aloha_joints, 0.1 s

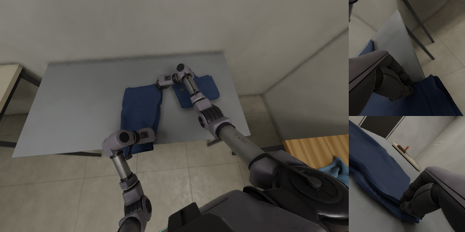R joints 45 4 47 62 -71 -84, 682 -130 36, 26 35 -90, 29 86 42, 0, tips 14 38 125, 21 50 125, 5 49 126, -11 47 121, -28 48 110. L joints 4 -4 105 -148 106 88, 381 55 32, 13 3 -99, 16 99 5, 0, tips 14 -38 125, 21 -53 126, 5 -52 128, -11 -47 122, -28 -48 109. Torso joints 438. Base. Head -25 69. Camera 211 -24 725, 33 -15 -93, -42 -91 0
[0.078, -0.078, 1.838, -2.586, 1.857, 1.544, 0.00, 0.014, -0.038, 0.125, 0.021, -0.053, 0.126, 0.005, -0.052, 0.128, -0.011, -0.047, 0.122, -0.028, -0.048, 0.109, 0.786, 0.069, 0.827, 1.089, -1.241, -1.471, 0.00, 0.014, 0.038, 0.125, 0.021, 0.050, 0.125, 0.005, 0.049, 0.126, -0.011, 0.047, 0.121, -0.028, 0.048, 0.110, 0.438, 0.000, 0.000, 0.000, -0.436, 1.199]

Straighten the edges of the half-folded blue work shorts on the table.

[0.076, -0.083, 1.842, -2.592, 1.860, 1.544, 0.00, 0.019, -0.073, 0.108, 0.020, -0.034, 0.118, 0.005, -0.038, 0.120, -0.011, -0.047, 0.122, -0.028, -0.049, 0.109, 0.784, 0.076, 0.820, 1.098, -1.242, -1.483, 0.00, 0.019, 0.071, 0.109, 0.019, 0.031, 0.117, 0.005, 0.038, 0.120, -0.010, 0.047, 0.121, -0.029, 0.049, 0.110, 0.438, 0.000, 0.000, 0.000, -0.435, 1.199]
